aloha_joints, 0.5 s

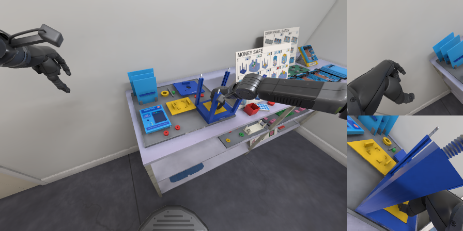R joints 117 47 -120 94 72 -36 33, 627 -224 54, 14 -7 -99, 90 42 10, 16, tips 15 24 124, 15 66 125, 7 45 63, -10 43 56, -22 42 51. L joints 102 67 -57 119 59 -99 59, 500 347 274, 24 9 -97, -91 -33 -26, 40, tips 15 -9 125, 15 -85 125, 6 -44 74, -10 -40 66, -21 -39 59. Torso joints 189. Base. Head 0 38. Camera 156 0 471, 68 0 -73, 0 -100 0
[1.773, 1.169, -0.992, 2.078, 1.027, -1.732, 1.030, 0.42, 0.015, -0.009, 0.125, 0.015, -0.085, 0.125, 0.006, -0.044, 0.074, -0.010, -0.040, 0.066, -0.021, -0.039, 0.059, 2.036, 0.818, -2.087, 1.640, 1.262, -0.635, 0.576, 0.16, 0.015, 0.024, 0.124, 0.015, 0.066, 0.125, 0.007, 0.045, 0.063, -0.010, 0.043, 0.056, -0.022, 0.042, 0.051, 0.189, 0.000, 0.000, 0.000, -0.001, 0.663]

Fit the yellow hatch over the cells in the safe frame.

[1.773, 1.169, -0.992, 2.079, 1.028, -1.732, 1.030, 0.42, 0.015, -0.009, 0.125, 0.015, -0.084, 0.125, 0.006, -0.044, 0.074, -0.010, -0.040, 0.066, -0.021, -0.039, 0.060, 2.037, 0.801, -2.088, 1.613, 1.326, -0.659, 0.524, 0.01, 0.016, 0.042, 0.119, 0.018, 0.048, 0.120, 0.007, 0.045, 0.063, -0.010, 0.043, 0.055, -0.021, 0.041, 0.051, 0.189, 0.000, 0.000, 0.000, -0.001, 0.663]
